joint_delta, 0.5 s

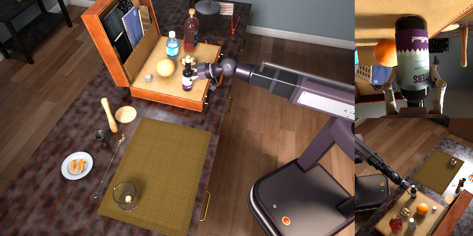R joints 54 63 62 28 -28 -30, 542 -602 145, 70 -58 -42, 64 77 1, 45. Torso joints 627. Camera 960 118 895, -28 -55 -79, -88 47 -1

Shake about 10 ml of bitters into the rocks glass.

R500500500501501499490 T523
